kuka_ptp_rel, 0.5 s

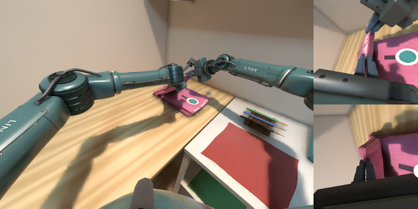R joints 97 45 -102 68 -65 30 -115, 714 -245 928, 70 45 -54, -43 -34 -84, 5. L joints 94 -7 -97 64 41 -53 22, 646 -166 933, 82 -30 -49, -58 -46 -68, 6. Torso joints 264. Base. Camera 115 -8 1203, 78 -7 -63, -9 -100 0

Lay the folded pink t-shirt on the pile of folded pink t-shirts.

R: PTP_REL {A1 -0.96, A2 4.49, A3 -0.74, A4 4.81, A5 -0.91, A6 -0.33, A7 -0.33}
R: GRIP(0.0)
L: PTP_REL {A1 -1.99, A2 -2.31, A3 -0.12, A4 0.79, A5 -1.42, A6 -2.39, A7 3.25}
L: GRIP(6.3)
